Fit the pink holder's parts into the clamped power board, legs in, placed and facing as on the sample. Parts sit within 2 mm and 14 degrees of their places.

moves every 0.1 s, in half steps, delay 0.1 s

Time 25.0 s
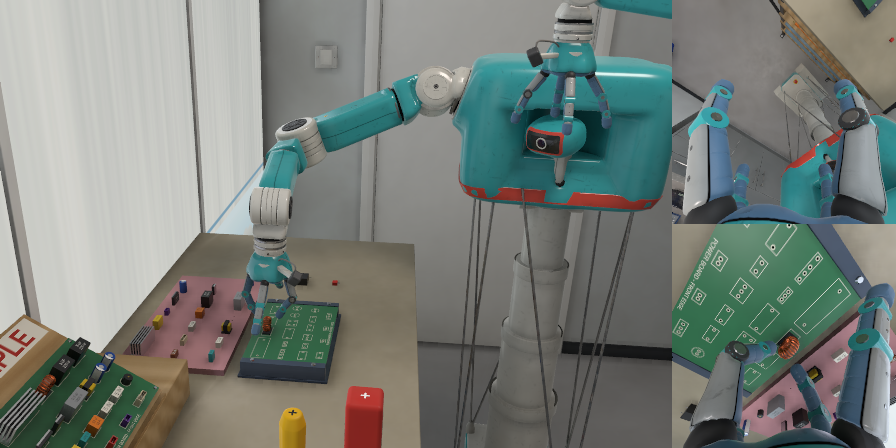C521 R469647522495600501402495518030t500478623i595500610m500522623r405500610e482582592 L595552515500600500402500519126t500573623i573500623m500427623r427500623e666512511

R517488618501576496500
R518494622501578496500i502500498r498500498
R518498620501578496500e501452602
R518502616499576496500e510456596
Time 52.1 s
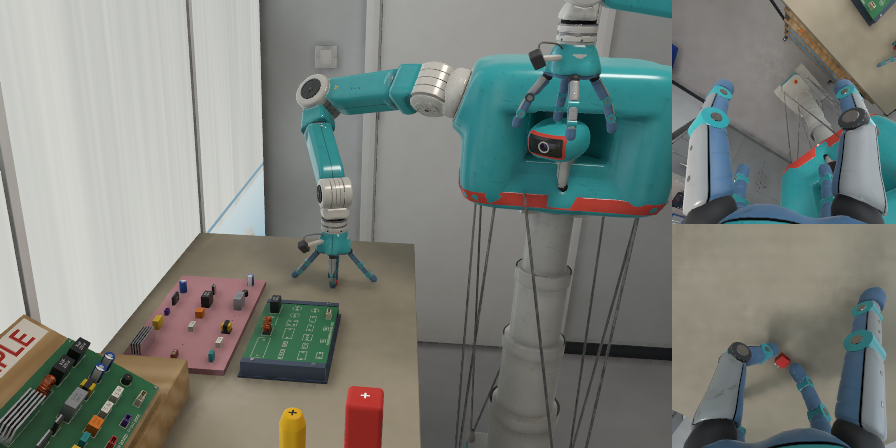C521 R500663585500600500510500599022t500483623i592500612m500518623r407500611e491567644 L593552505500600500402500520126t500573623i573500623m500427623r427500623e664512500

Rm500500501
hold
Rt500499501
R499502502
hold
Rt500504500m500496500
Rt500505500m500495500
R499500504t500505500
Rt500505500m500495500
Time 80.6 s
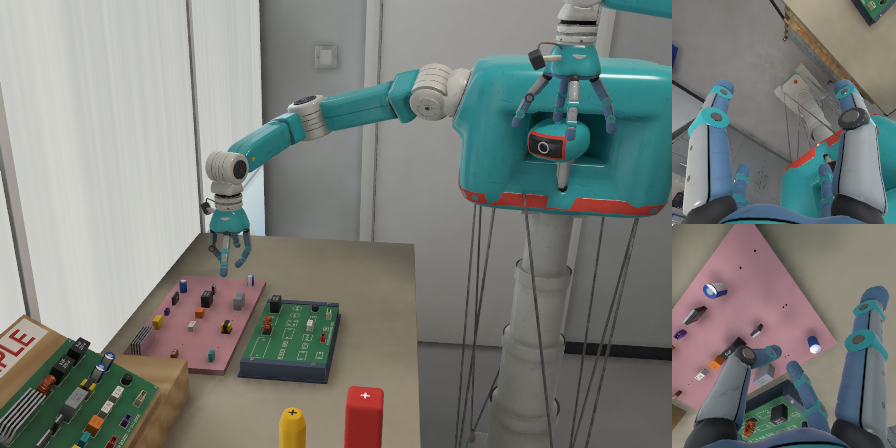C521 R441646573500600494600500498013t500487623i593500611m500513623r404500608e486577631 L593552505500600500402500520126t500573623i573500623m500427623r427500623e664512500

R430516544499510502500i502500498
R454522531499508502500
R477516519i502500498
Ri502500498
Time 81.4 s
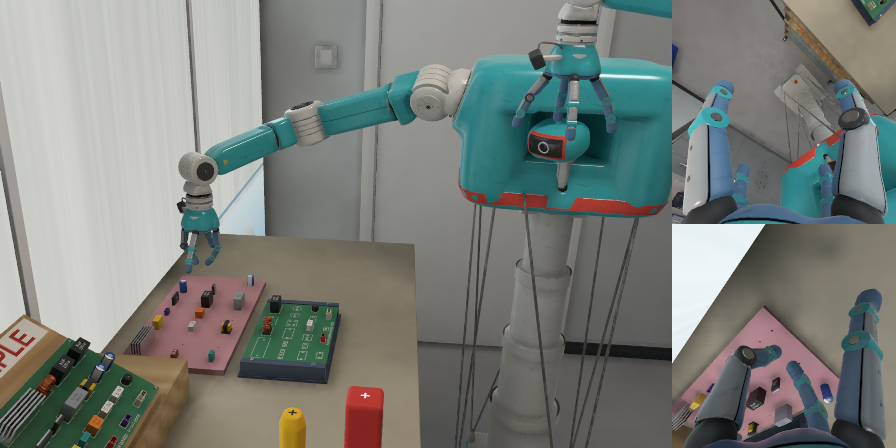C521 R425650584499600494600500490013t500487623i590500614m500513623r404500608e484579626 L593552505500600500402500520126t500573623i573500623m500427623r427500623e664512500

B523500500
Ri503500497 B537500500
Ri503500497 B546500500
Ri503500497 B549500500
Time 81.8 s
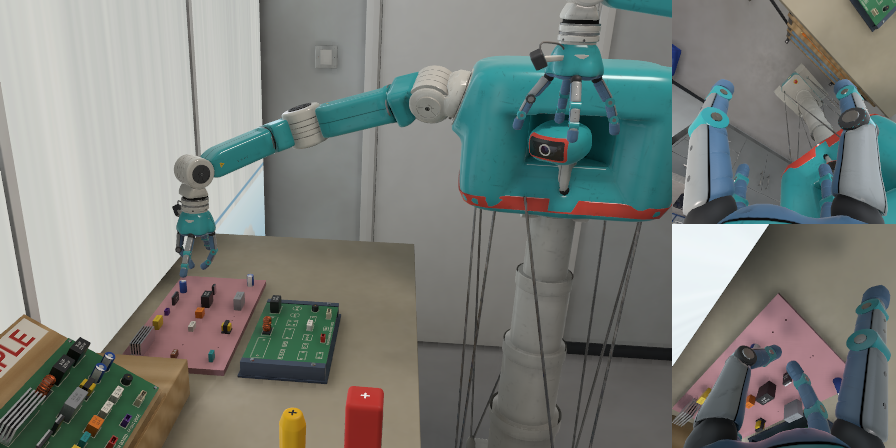C521 R423650575499600493600501490013t500487623i594500611m500513623r404500608e483579616 L591552497500600499402500520126t500573623i573500623m500427623r427500623e662512491

B545500501
B535500501
B521500501
hold
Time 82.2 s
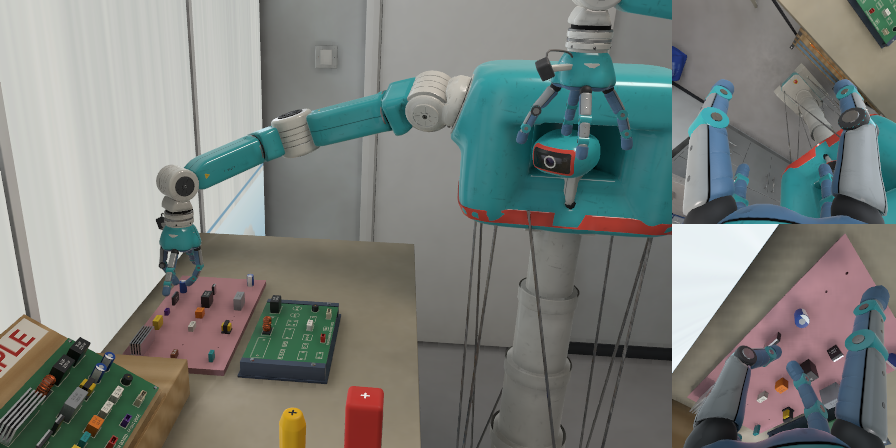C521 R419650556499600494600501490013t500487623i593500611m500513623r404500608e479579598 L587552477500600500402500520126t500573623i573500623m500427623r427500623e659512473

R502496507
hold
hold
hold
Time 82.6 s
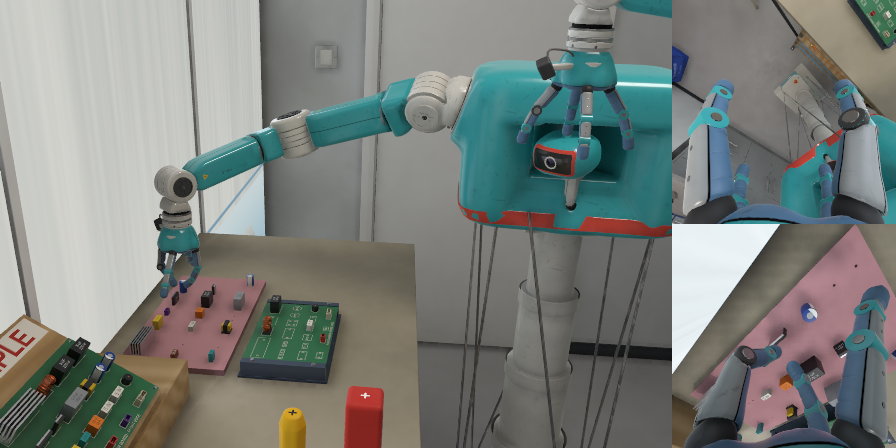C521 R419650555499600494600501490013t500487623i593500611m500513623r404500608e479579596 L587552476500600499402500520126t500573623i573500623m500427623r427500623e658512471

hold
hold
hold
hold
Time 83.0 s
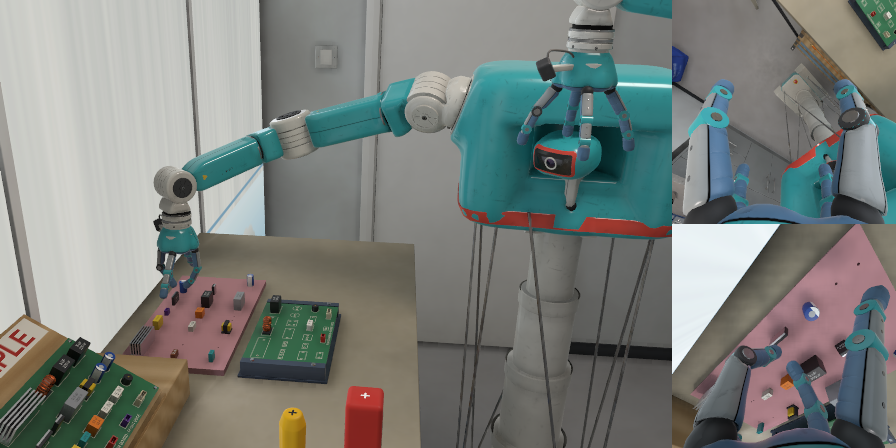C521 R419650555499600494600501490013t500487623i593500611m500513623r404500608e479579596 L587552476500600500402500520126t500573623i573500623m500427623r427500623e658512471

B500500500
hold
hold
hold
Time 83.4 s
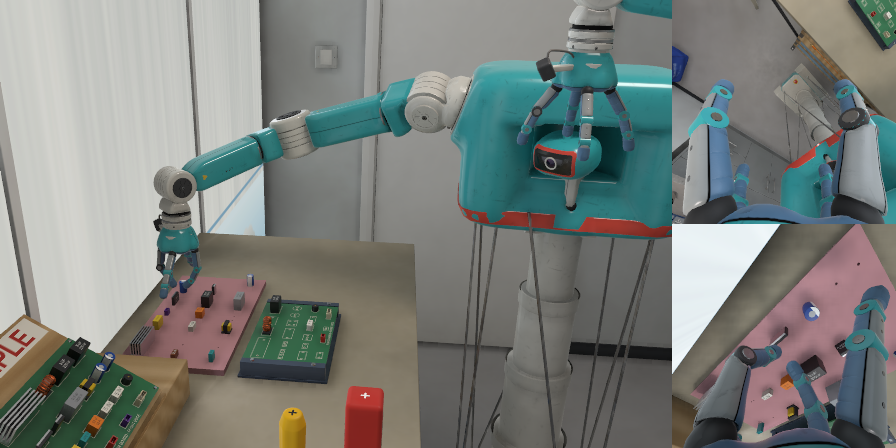C521 R419650554499600494600501490013t500487623i593500611m500513623r404500608e479579596 L587552475500600500402500520126t500573623i573500623m500427623r427500623e658512471

hold
hold
R489506502
R478514503499500497500
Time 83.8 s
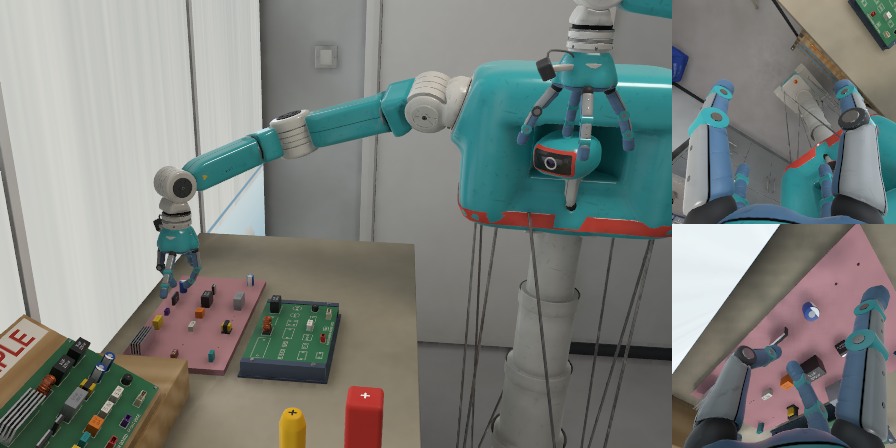C521 R419650554499600494600501490013t500487623i593500611m500513623r404500608e479579596 L587552475500600500402500520126t500573623i573500623m500427623r427500623e658512471

R482520502
R494524500t500505500m500496500
R500520500t500506500m500495500
R501514503t500506500m500495500
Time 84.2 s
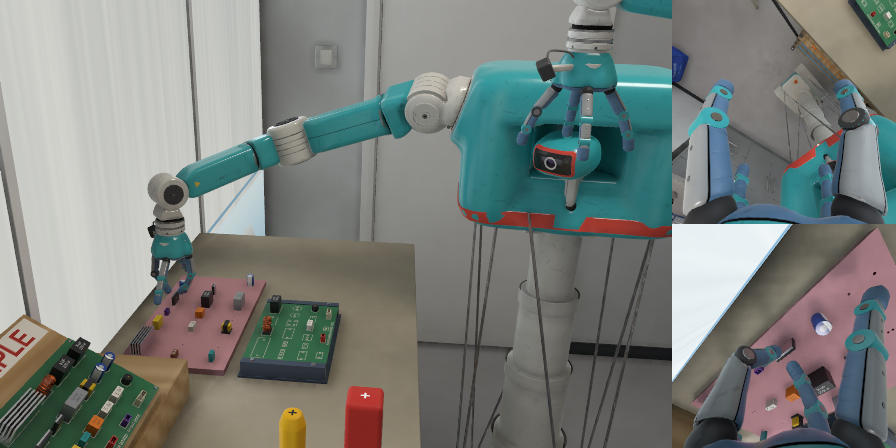C521 R416655555500600493600499490011t500488624i593500611m500513623r404500608e478582591 L587552475500600500402500520126t500573623i573500623m500427623r427500623e658512471

Rt500506500m500494500
R500502500t500502499m500498499
Rt500503497i501500499m500494496r503500503
Ri500500499r505500504
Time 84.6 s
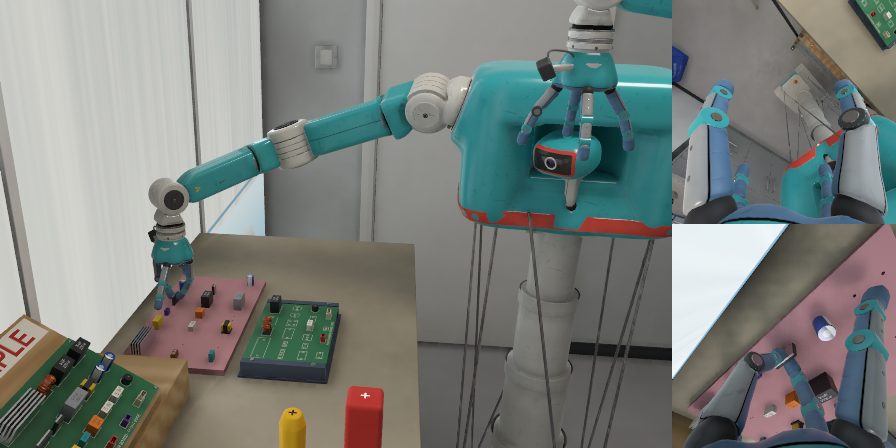C521 R416657555500600493600499490003t500493624i593500611m500509625r404500608e478583590 L587552475500600500402500520126t500573623i573500623m500427623r427500623e658512471

Rt500503498i499500500m500495497r505500504
Rm500496498
R501498503i501500499r503500503
hold
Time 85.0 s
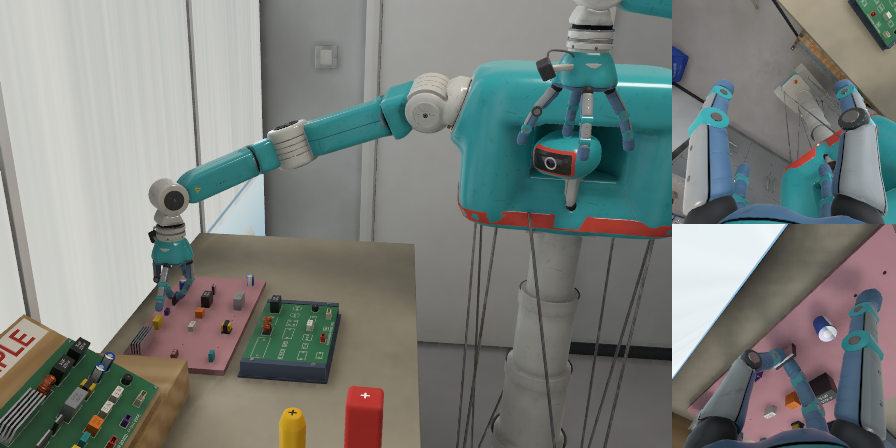C521 R416657555500600493600499490003t500493623i590500614m500509623r409500612e478583590 L587552475500600500402500520126t500573623i573500623m500427623r427500623e658512471

R499496502
R500488500r500500499
R503474497
R515458486
